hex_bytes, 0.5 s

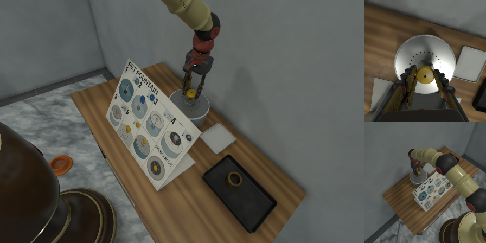R 109 529 572, 0 100 0, 84 0 -54, 41. Base. Camera 687, 10 79 61, 99 -12 0

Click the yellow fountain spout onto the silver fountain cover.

8047FE88A800800800C1D800800800
